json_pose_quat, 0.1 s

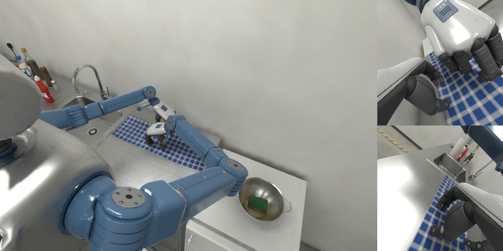R 652 76 113, 0 1 -100, -2 100 1, 56, tips 21 28 176, 34 105 178, 9 105 178, -14 57 94, -30 55 85. L 797 97 111, -2 -1 -100, -2 100 -1, 55, tips 22 -29 177, 33 -105 178, 9 -105 178, -14 -57 94, -31 -55 85. Camera -10 -437 1149, 63 29 -72, 45 -89 3
{"right": {"position": [0.652, 0.076, 0.113], "rotation": [0.001, -0.012, 1.000, 0.007], "gripper": 0.056, "thumb": [0.021, 0.028, 0.176], "index": [0.034, 0.105, 0.178], "middle": [0.009, 0.105, 0.178], "ring": [-0.014, 0.057, 0.094], "little": [-0.030, 0.055, 0.085]}, "left": {"position": [0.797, 0.097, 0.111], "rotation": [0.008, 0.012, -1.000, 0.005], "gripper": 0.055, "thumb": [0.022, -0.029, 0.177], "index": [0.033, -0.105, 0.178], "middle": [0.009, -0.105, 0.178], "ring": [-0.014, -0.057, 0.094], "little": [-0.031, -0.055, 0.085]}}

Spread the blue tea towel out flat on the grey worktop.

{"right": {"position": [0.651, 0.078, 0.104], "rotation": [0.004, -0.015, 1.000, 0.009], "thumb": [0.021, 0.028, 0.177], "little": [-0.029, 0.055, 0.084]}, "left": {"position": [0.798, 0.089, 0.104], "rotation": [0.004, 0.016, -1.000, 0.003], "thumb": [0.022, -0.028, 0.177], "little": [-0.030, -0.055, 0.085]}}
